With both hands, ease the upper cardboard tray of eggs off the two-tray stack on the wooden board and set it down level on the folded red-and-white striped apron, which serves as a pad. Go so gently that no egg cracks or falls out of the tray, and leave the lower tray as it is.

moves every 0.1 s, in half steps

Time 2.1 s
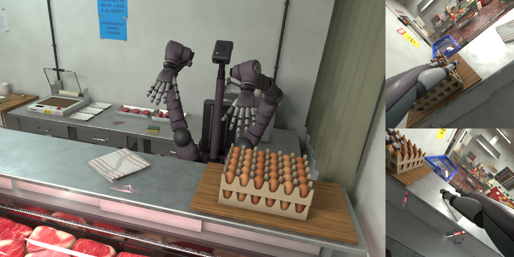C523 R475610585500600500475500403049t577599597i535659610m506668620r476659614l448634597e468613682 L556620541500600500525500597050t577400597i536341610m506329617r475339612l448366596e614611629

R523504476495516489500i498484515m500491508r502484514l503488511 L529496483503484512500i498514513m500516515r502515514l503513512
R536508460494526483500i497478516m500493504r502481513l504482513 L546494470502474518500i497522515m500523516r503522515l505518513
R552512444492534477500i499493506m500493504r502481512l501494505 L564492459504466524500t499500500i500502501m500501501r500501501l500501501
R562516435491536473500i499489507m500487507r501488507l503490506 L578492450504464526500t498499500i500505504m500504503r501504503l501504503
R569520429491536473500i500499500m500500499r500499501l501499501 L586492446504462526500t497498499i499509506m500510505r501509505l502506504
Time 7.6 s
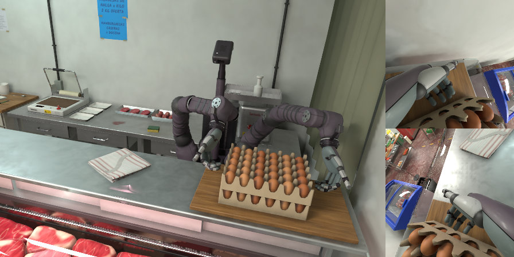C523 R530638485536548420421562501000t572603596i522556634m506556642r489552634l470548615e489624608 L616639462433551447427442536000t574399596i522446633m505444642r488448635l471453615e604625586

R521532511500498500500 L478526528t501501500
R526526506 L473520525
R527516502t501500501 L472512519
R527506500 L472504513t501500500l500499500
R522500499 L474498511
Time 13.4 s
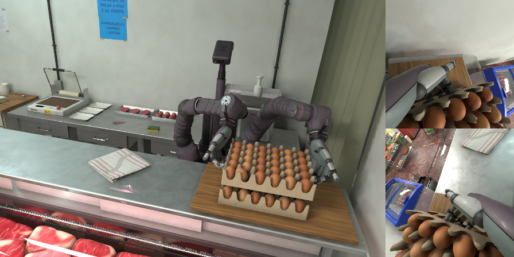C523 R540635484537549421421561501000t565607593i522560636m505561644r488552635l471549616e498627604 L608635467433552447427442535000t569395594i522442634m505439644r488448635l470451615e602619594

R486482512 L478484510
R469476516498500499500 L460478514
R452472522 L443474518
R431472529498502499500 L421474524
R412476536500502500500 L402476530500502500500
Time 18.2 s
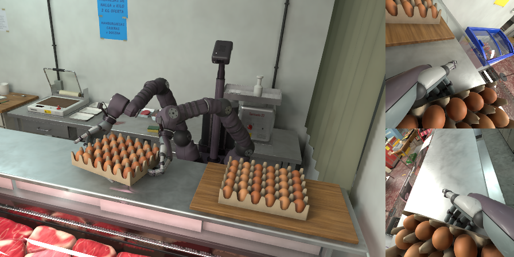C523 R397656534507559419418549528000t572603596i522556634m505556642r489550634l471548615e459613655 L461656502431559457428451549000t571397595i522445634m505444643r489451634l471452615e544624606

R479496515t501499500 L529496491i500501499r499497501
R482490517 L533490490t501500500
R484480520 L534482496t501501501
R489466530t501499501 L538470503t502501501
R493454537 L542454512
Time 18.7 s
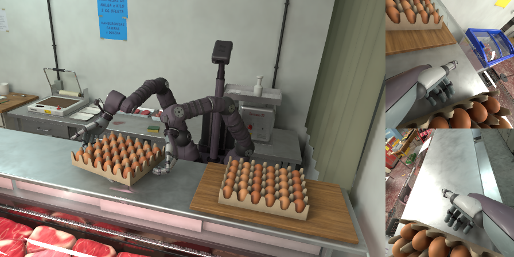C523 R393653538507559420418549529000t573602596i522556634m505556642r489552635l471548615e459613656 L468653500432559457428451548000t573398596i522445633m505444642r488448635l471453615e548621607

R499440546t501499500 L546440520t501501500
R507432554 L551434531t501501500
R520432565t501500500 L557434546
R532434579t502500499i500505502m500506502r499506503l499504502 L564434560t502500499i501495503m500494502r500494503l499496503
R539434591i505540508m501540509r496537509l491534508 L571436571i505459509m501461509r496463509l491466508
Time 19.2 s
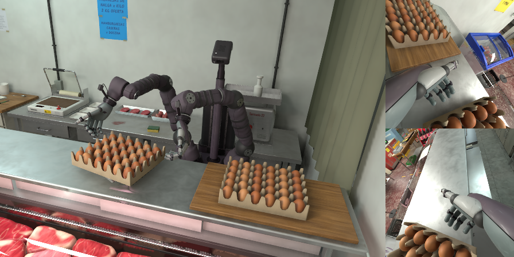C523 R396639552507559419418549529000t575601596i523560636m505561644r488557637l470551617e463612666 L480639509431559457428451549000t575399596i523441636m505440644r488443637l470449617e559614613

R542436597t502499500i510581494m501590494r490586495l482568496 L576436576t502501500i511418495m501409494r490414495l482432497
R545438598i512588473m501600471r489595473l480574478 L577440580i512411473m501400471r489405473l480426478
R544444596l487547474 L576444576r493438468
R541450589i503522482m500525479r497524479l495519483 L569452571i503478481m500475479r497476478l495481484
R533460574t500499501i502510489m500511487r498510488l498508490 L558460560t500501501i501490488m500489487r499491489l498491490
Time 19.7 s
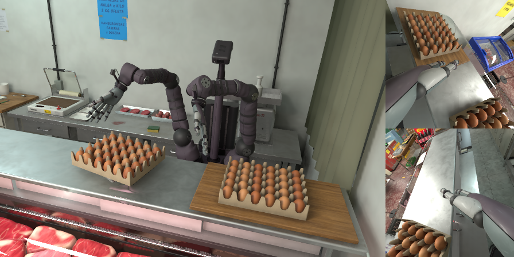C523 R405627573507559419418549529048t577600596i536658611m506669618r476660613l448634597e472612683 L496627526431559457428451549049t577400596i536342612m506331618r476343616l448366597e580608623

R524472554i501506493r499506492 L542472543r499493491
R516482533 L527484526r499493491
L513492511
hold
Lr500498497
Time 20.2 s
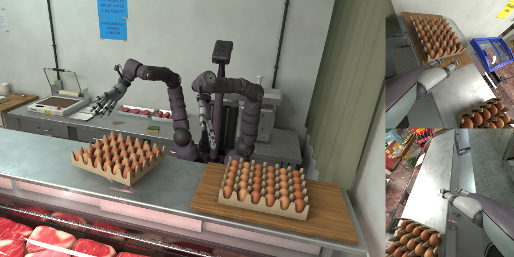C523 R407624578507559420418549529054t577599597i537663605m506675611r475662609l447637592e475613688 L500624530432559457428451549055t577401597i536337605m506325611r475336608l447363592e587607625

L502500501
hold
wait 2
R504498501 L506498499
R506498501
hold
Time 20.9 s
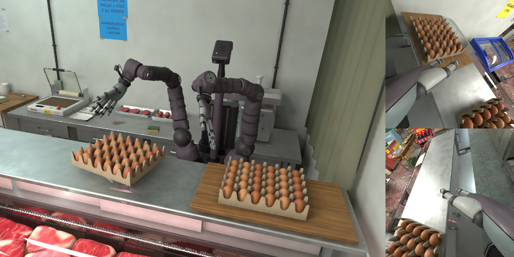C523 R407624578507559420418549529054t577599597i537663605m506675611r475662609l447637592e475613688 L500624530432559457427451548055t577401597i536337605m506325611r476337609l447363592e587607624

L504500501
hold
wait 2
Rt500501500i499500500r500503495
Rt497505496i497500501m500499501
Rt495510491i494498503m499498503r502504495l502500501
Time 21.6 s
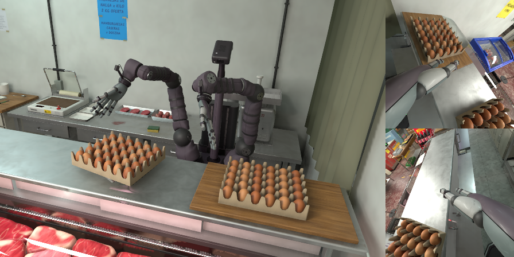C523 R408624578507559420418549529053t576601596i535663605m506675611r476662610l447637592e475613688 L500624530432559457427451548055t577401597i536337605m506325611r476337609l447363592e588607625

Rt489515488i493499502m499496504r504500500l506500502
Rt488513491i494500500m499496504r505499501l509499504
Rt492507495i497502497r504497504l509500502
Rt494503499
Rt498500501i499499501m499499502r501499501
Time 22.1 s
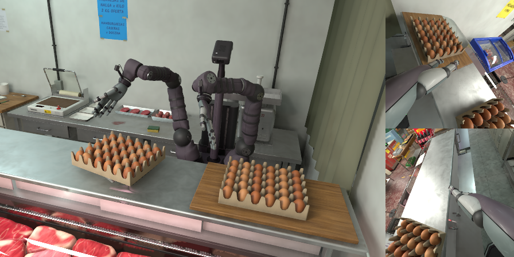C523 R408624578507559420418549529032t563617583i527658612m505671616r482662611l458637596e475613688 L500624530432559457427451548055t577401597i536337605m506325611r476337609l447363592e588607625

Rt501490508i492477520m499477519r500491508l500499500
Rt497474514i487433534m499409526r503437528l502474519
Rt485458513i491404524m501374483r507386503l510422517
Rt468448501i497422507m503402445r509391452l517401478
Rt469457493i501456495m502460446r506441438l515432446
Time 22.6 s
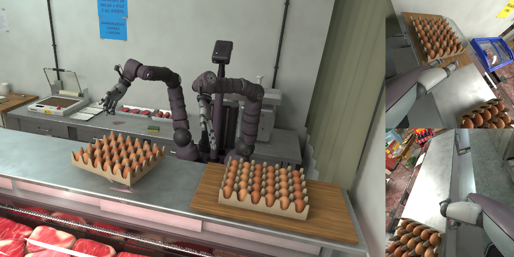C523 R408624578507559420418549529000t545575598i515561646m505541608r489544613l470554611e475613688 L500624530432559457427451548055t577401597i536337605m506325611r476337609l447363592e588607624

Rt479474492i501485496l508477453
Ri501492497
Rt495495498i500496498m500499497r500500493l501500495
R501498498501498504500m501499497r500501494
R502498493502494508500m501499497
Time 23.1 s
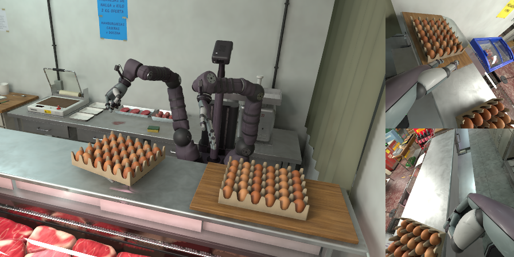C523 R407624578507559420417548528000t522547590i516543641m506534583r491531571l478531563e475613688 L500624530432559457427451548055t577401597i536337605m506325611r476337609l447363592e588607624

R500498482504490516500m500500498
R499496469508484525500m500501498
R498496457510478533500
R495496448511476534500
R494496444509476537500
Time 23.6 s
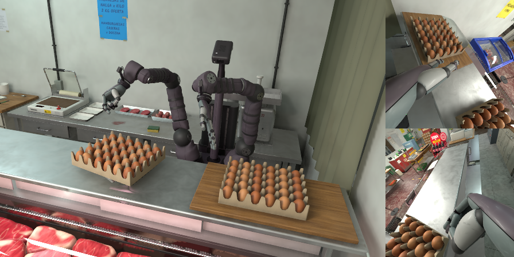C523 R406624571506565424407531519000t522547589i516543640m507535580r491532570l478531563e473612685 L500624530432559457427451548055t577401597i536337605m506325611r476337609l447363592e588607625

R493496440509476537500
R494496442509476537500
R493496440509476535500
R494498442509476535500
R494498442509476537500
